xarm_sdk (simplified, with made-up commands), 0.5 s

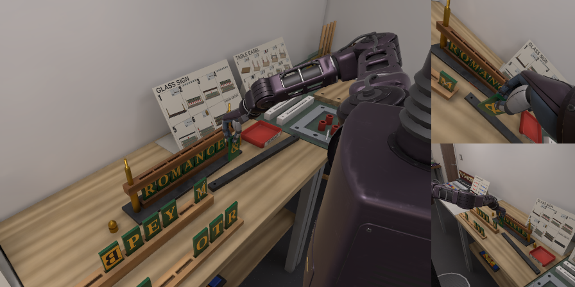R 391 -447 215, -1 1 -100, 94 -35 -1, 3, tips 13 30 105, 21 46 105, 5 47 105, -8 35 47, -18 35 43. Base. Camera 143 265 729, 32 -75 -58, -92 -38 -1
arm.set_servo_cartesian([390.9, -446.9, 215.4, -179.4, -0.1, 69.6])
arm.set_gripper_position(37)
arm.move_thumb(12.8, 30.3, 104.6)
arm.move_index(20.7, 45.8, 105.5)
arm.move_middle(4.9, 46.9, 105.4)
arm.move_ring(-8.4, 34.8, 47.4)
arm.move_little(-18.3, 34.9, 43.0)
base.move(0.0, 0.0, 0.0)

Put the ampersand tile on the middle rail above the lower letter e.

arm.set_servo_cartesian([459.2, -559.9, 222.4, -179.3, 0.4, 69.6])
arm.set_gripper_position(0)
arm.move_thumb(14.1, 42.4, 100.6)
arm.move_index(19.1, 39.6, 103.3)
arm.move_middle(5.1, 41.9, 103.2)
arm.move_ring(-8.5, 34.9, 47.3)
arm.move_little(-17.8, 34.4, 43.2)
base.move(-0.2, -0.1, 0.0)
